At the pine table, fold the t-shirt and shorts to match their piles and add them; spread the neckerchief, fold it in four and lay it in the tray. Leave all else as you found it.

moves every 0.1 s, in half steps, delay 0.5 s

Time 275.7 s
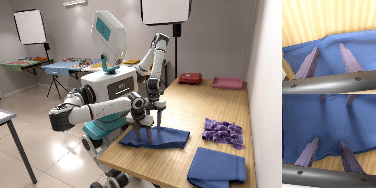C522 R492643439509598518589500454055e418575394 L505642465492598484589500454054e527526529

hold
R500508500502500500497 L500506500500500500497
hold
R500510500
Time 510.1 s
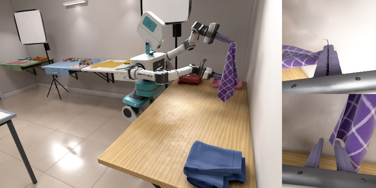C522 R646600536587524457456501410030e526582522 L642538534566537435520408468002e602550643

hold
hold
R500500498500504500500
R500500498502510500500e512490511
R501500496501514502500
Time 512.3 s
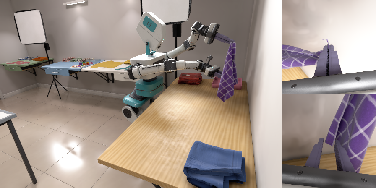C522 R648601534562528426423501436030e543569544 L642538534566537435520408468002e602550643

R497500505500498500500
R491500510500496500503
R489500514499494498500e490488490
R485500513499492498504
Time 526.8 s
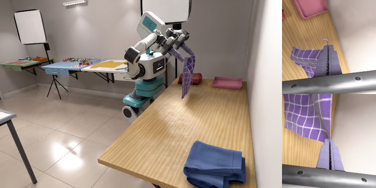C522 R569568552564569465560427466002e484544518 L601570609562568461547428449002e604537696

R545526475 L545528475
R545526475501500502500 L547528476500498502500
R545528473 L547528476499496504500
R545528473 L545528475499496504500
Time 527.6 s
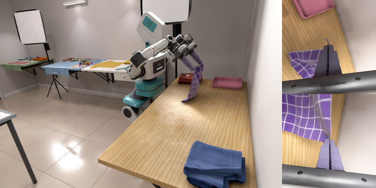C522 R586582543558574467565433463002e494551515 L619586600557574464553433448002e612548691

R542532477 L542532477497494503500
R542532477502500500500 L542534477495494503500
R542534477501500502500 L542534477495494503500
R542536477 L542534477495494503500
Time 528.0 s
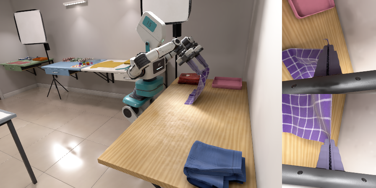C522 R596589537557575468565434463002e499554515 L629593594556575465557435450002e615552689

R540536476500500500500 L542536477497494503500
R538536478502498500500 L540536478497496503500
R534534479501500502500 L533532481499496504500
R530528484501500504500 L528528484499496506500
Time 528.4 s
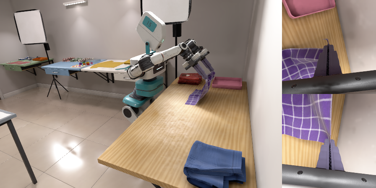C522 R606596532557576469566435462002e505558515 L638601589555576465561435455002e618557685

R523522489 L524522487499498504500
R514514493502500500500 L516516491
R505508495 L507506496500500500500
R502502499 L500502500
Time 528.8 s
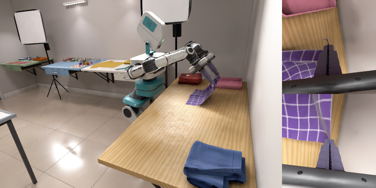C522 R615604526556577469567437462002e510562516 L647609584554577466565436458002e619562681

hold
hold
hold
hold
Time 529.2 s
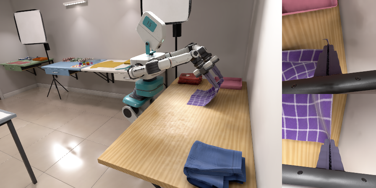C522 R619609524554579470568438461002e513564517 L652613581552578466567438459002e620564679

hold
L500498500
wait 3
R489502504 L493502503
R478506507 L483504504
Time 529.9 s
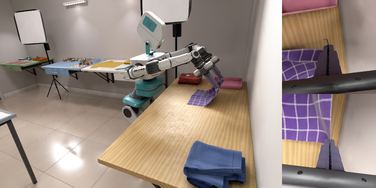C522 R619609524554579470568438461002e513564517 L652613581552578467567438459002e620564679

R467510511 L473506508
R460514513e474494490 L467508509502502500500
R458516515500500502500 L465512510504502501500
R457518517 L464514514504502501500e499494506
R459520517501500502500 L464518514e498494508
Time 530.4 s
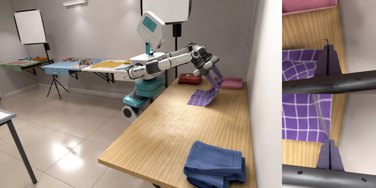C522 R618609525554578470568438461002e511564516 L650613582552578467567438459002e620564679

R461522518 L464518514502502500500
R463524516501500502500 L466520515504504501500
R463526516 L468522515
R463528516501500502500 L468524515504502501500
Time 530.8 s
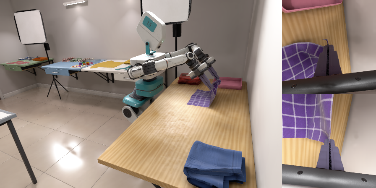C522 R609612528554578470568438461002e505564513 L643615584552579467566438458002e620563681

R464530514501500504500 L468526515504502501500
R466532515 L470528514504502501500e510534500
R470532516501500502500 L472530514e515560497
R472534516 L475532513502502500500e515568499
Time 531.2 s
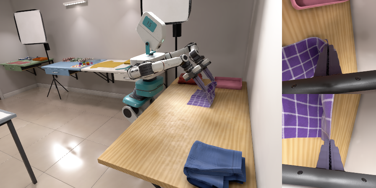C522 R600617532554579470569439461002e500565511 L635620587551579467565439455002e620564682

R472536516 L476532513502502500500e511568498
R472536514 L476532513502502500500e508562502
R475538513501500502500 L479534512e504558499
R479534512e497508497 L481532510502502499500e500550498
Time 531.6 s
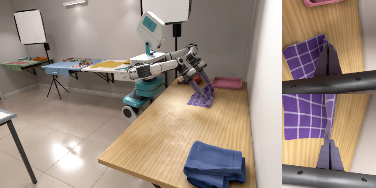C522 R592624535552580471570440461002e497568509 L628625591551580468565440453002e622571682

R483530510e497512497 L484530509e497542497
R488524507 L488524506e499532498
R493518504 L493516503e499522498
R496508501 L498508501
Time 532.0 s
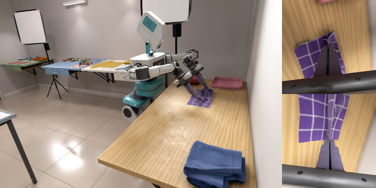C522 R586632538552580471570441460002e495571508 L623633593550581468564441451002e624585682

hold
hold
hold
hold
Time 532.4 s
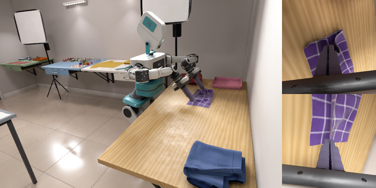C522 R583638540551581471570441460002e495573508 L620638595550581469564441450002e623593681

R500502500 L500500500503500505500
R500502500500500498500 L498500501506498512500
R500504500 L495500503507494516500
L495500505508494520500
R498502500498500500500 L495500505509494523500
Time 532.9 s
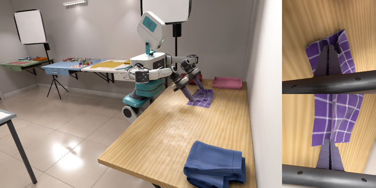C522 R583638540551581471570441460002e495573508 L620639595550581469564441450002e623593681

R498502500 L495500505509492523500
R500504500499500498500 L492502506510490521500
L492502506508488520500
R500502500 L495504505506486520500
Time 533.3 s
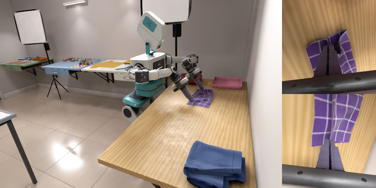C522 R583639540552581472570441460002e495574508 L619639596543586473570450450002e623592680

R500502500 L497504505506484518500
R500502500499500498500 L495504505505482515500e497520485
R498502500 L495504503503480513500e488572471
R498502500 L497506503504480511500e479598464
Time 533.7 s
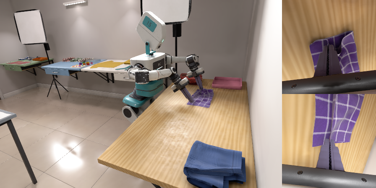C522 R583640540553580471569440461002e495574508 L618639597529594482581466452002e623592678

R500502500 L501508504502482509500e479574468
R500502500 L503506503501490504500e487536485
hold
L500500500
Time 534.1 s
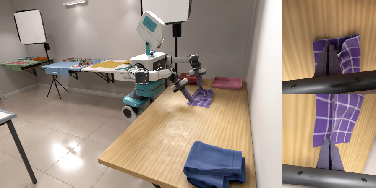C522 R582640540554579470568438461002e494575507 L616640598518598489590479462002e622599674

hold
hold
R500500500500500500514 L500500500500500500530
hold
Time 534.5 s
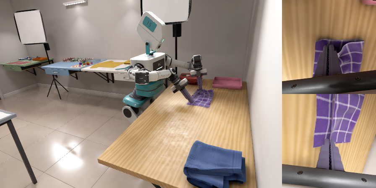C522 R582640540554579470568438461002e494575507 L617641599513599491594485471002e619609670

hold
hold
hold
hold
hold
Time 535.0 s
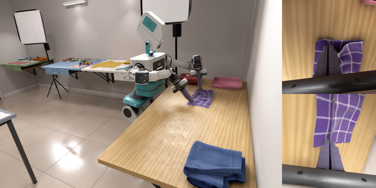C522 R582640540554579470568438461002e494575507 L616641599513599491594485471002e619609670

hold
R498500501 L500498502502506500500
R495498503500500500504 L497496505502514500500e506484508
R491494504 L492492508504522499500e511470515
R488490506500500500507 L489488512504526499503e511464515
R484486509 L487484511504528499500e510464517
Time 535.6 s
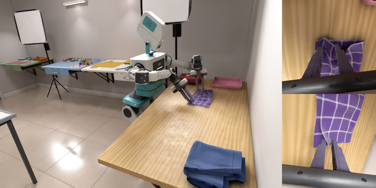C522 R582640540554579470568438461016e494575507 L616641599513599491594485471032e619609670

R481484510501500502510 L485482511506528501500e509462512
R479480510503502503500 L483478510506528501500e508460510
R479478512503502503503 L486476509504530501500e506460510
R483474510505504505500 L491474504504530501500e505456505
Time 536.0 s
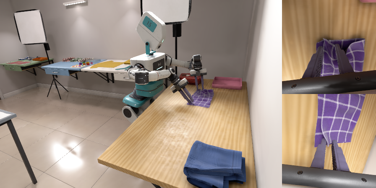C522 R581640541554579470568438461016e493574507 L615640600512599492590485459032e621604673

R490472508509508506504 L496472499504528501504e503456503
R494472507515514506500 L497470493504526501500e503454497
R498472510517520506500 L498470489504526501500
R500476510515520506500 L501474488503522503500e498468489
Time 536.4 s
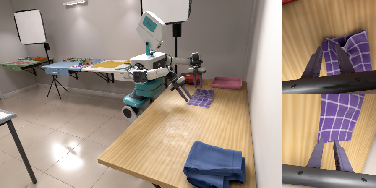C522 R577636543553580471569440459029e491572507 L612636602511599493579487439035e623595675

R502478509514516503503 L502478490503516503500e497462493
R501484504512512503500 L502484492502512500500e497472493
R500490502508508502500 L502490492500508500500e499486498
R501492502502504500500 L501494496e499488498
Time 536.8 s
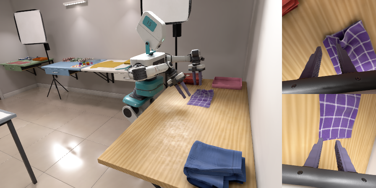C522 R574630545547584474567447449033e492568508 L611629602509599494564490424039e623586674

hold
hold
L500500500500500500500
hold
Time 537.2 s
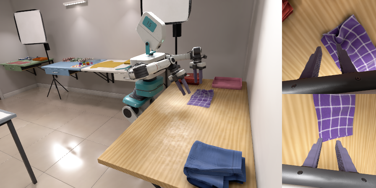C522 R575625547542588477562454437036e493566509 L611625600507600496554492416039e623580673

hold
R500502500
hold
R499502498
hold
R500500500
hold
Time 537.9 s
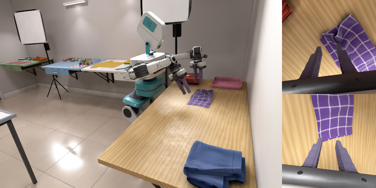C522 R575625547541588477562454436036e494566509 L611625600507600495554492416039e623579673

R501500502502504500503 L503498495500504500503
R501500504506510499500 L509498486502512500500e497492485
R500498508510516500507 L514496475504520501506e495480478
R503496513513522499500 L518494465504526501500e492472473
R506496518515526499512 L522494460502530500504e491476469
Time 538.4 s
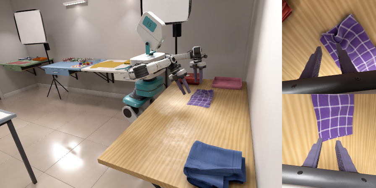C522 R575625547541588477562454436036e494566509 L611625599507600495554492416039e623579673

R506496520515528499500 L522494458502532500500e490486463
R507496522515528499504 L522496460504532501504
R507498522515530499500 L519498461502530500500
R510498521515530499504 L515498460502530500503
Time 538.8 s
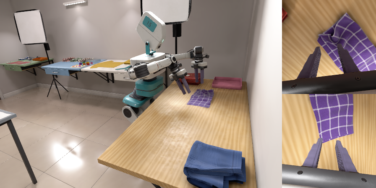C522 R575625548539589478555458428043e496566510 L614624595506600497544495410045e621575668

R511498523513528499500 L513500462502530500500
R513500524513528497500 L511500461502528500500
R515502526513530497500 L511502463500528502500
R516504528513530499500 L506502464500528502500
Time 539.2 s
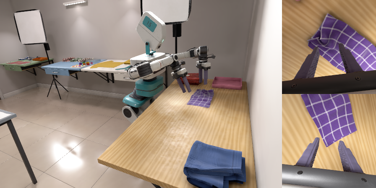C522 R576624553535591480537467413052e501564512 L618623586504600498521498402053e619573659

R518504529513528499500e529490517 L506504464500528502500
R518504529511530496500 L506506464500526500500
R518506531511530496500 L504508466502526500500
R518508531511530498500 L503508470502524500500
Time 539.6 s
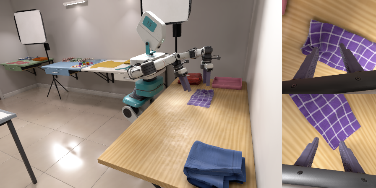C522 R579624558532593482516476404056e508563515 L621623578502600500499500400056e615573650

R518508529513530499500 L501508469500522500500
R519512531511530498500 L500510471498522500500
R520516529511530498500 L500514473500520500500
R521518525511528498500 L501518478500516500500
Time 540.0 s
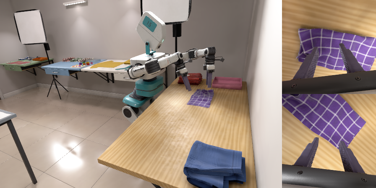C522 R583625565530594483493485401056e515562519 L622624570500600500478500403056e610573641

R520522521509524498500 L498520481498514500500
R519522517506520499500 L499520487498510500500
R514518511506514499500 L500514492500508500500
R509510506504508499500 L499508494
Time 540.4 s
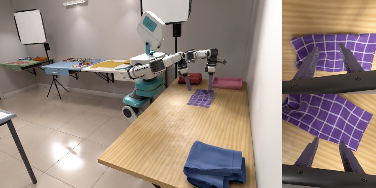C522 R587627571527595485470493405056e523562524 L622626563500600500461500408056e605574634

L499504496
hold
L500500500
hold
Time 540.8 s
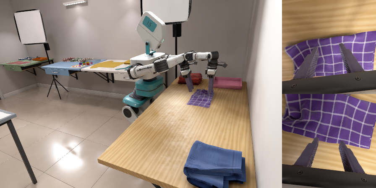C522 R591632576524596486453499412056e527565527 L622630560499600500452500412056e603575631

R502506499 L500504500
R505514497 L502514500
R507522496 L502526500
R510530494 L500534500
R512532494 L500536498
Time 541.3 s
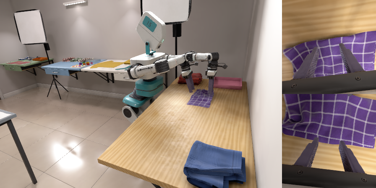C522 R592632576525596487451501413056e528565527 L622631559500600500451500413056e603576630

R512528494 L500534498
R509522496 L500528500
R505516497 L500520500
R502510499 L502512500
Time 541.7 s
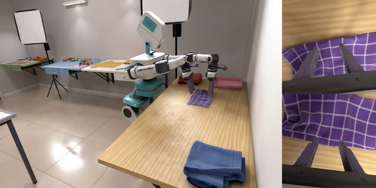C522 R593637575524596487451500413056e529568527 L622636559500600500451500413056e604578631

R502504499
L500500500
hold
hold
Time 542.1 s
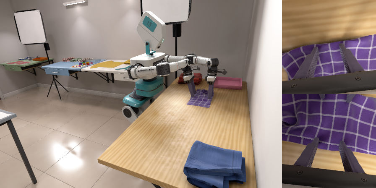C522 R595642574524596487451500413056e530571527 L622642559499600500451500413056e604582631

hold
R498496501
R495492503
hold
R498500501
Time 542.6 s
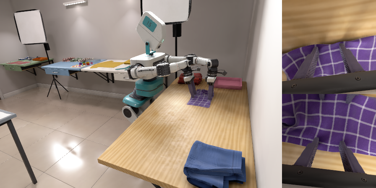C522 R596643574525596487451501413056e530571527 L622643559500600500451500413056e605582631

R498504501
R498506501
hold
R500502500
hold
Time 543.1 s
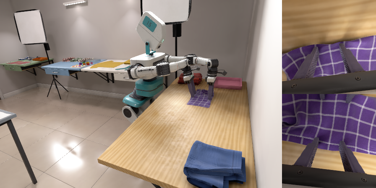C522 R595642574525596487451501413056e529570527 L622643559500600500451500413056e605582631

hold
hold
R500502498 L500502500
R502506499 L500506500
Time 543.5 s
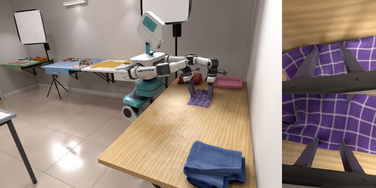C522 R595643575525596487451501413056e530571526 L622643559500600500451500413056e605582631

R502508499 L500508500
R502506500 L502506500
R502508500 L500504500
L500504500
L500506500
R500506500500500500494 L502506500500500500494
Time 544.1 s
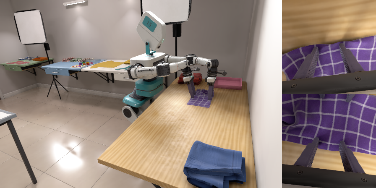C522 R595643574525596487451501413056e530571526 L622644559500600500451500413056e605582631

hold
hold
R500508500502500500500
hold
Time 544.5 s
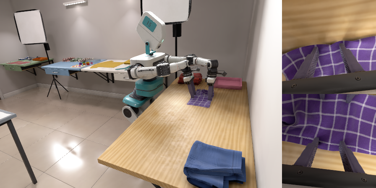C522 R595643574525596486451500413056e530571527 L622644559500600500451500413056e605583632

hold
R500506500
hold
hold
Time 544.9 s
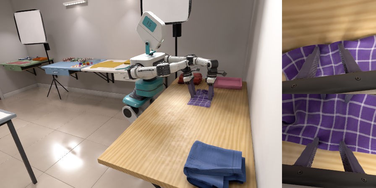C522 R595643574525596487451500413050e530571527 L622644559500600500451500413050e605583632

R500508500
hold
L500506500
hold
R500506500
hold
hold
R500508500
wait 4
R500506500
hold
R500508500
L500504500
hold
L500506498
R500506500
hold
R500508500 L500506500
hold
hold
hold
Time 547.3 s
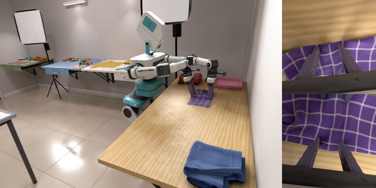C522 R595643574524596487451500413050e530571527 L622644559500600500451500413050e605583631

hold
hold
R500506500
L500508500
R500508500
hold
hold
L500506500
hold
hold
L500508500
R500506500
hold
R500508500 L500506500
hold
hold
L500508500
R500508500500500500494 L500508500500500500494
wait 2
L500506500
R500506500
R500506500502500500497 L500508498500500500497
R500508500
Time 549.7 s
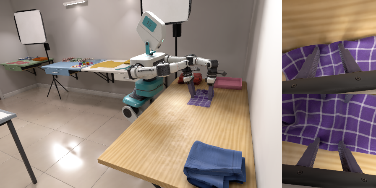C522 R595643574525596486451500413050e530571527 L622644559500600500451500413050e605583632

hold
R500508500500500500496 L500506500500500500496
hold
R500506500500500500494 L500508500500500502494
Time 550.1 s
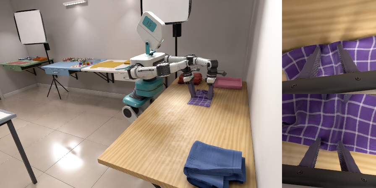C522 R595643574525596486451500413041e530571527 L622644559500600500451500413041e605583632

hold
R500508500 L500506500502500500497
R500508500501500502497 L500506500502500500490
hold
